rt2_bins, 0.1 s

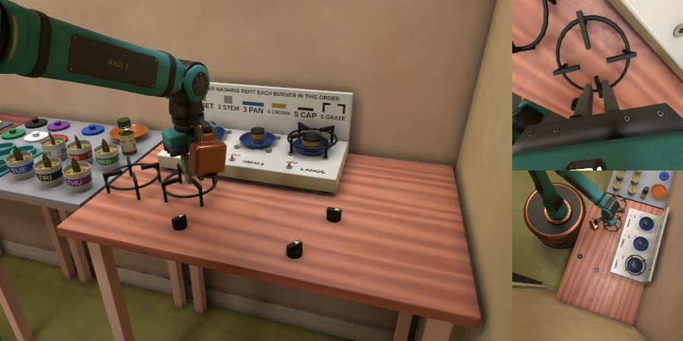R 572 60 70, 0 0 -100, 95 -32 0, 18. Camera 45 -569 522, 67 56 -48, 63 -77 -2

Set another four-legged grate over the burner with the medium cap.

0 128 128 127 128 128 128 212
